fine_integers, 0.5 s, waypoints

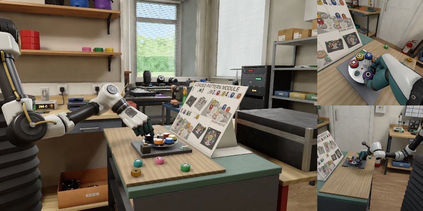R 432 -458 68, 52 -5 -86, -11 -99 0, 14, tips 15 26 124, 15 66 125, 7 44 63, -10 42 56, -22 42 51. Base. Camera -216 -1092 317, 74 66 -14, 67 -74 1
43169,-45838,6770,29960,-1676,8373,1420,1516,2591,12392,1546,6577,12523,662,4445,6308,-1037,4210,5600,-2179,4156,5109,0,0,0

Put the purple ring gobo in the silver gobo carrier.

43205,-45700,8040,29964,-1675,8385,1945,1518,2176,12416,1549,6962,12559,664,4454,6309,-1030,4144,5606,-2106,4067,5188,3,7,0
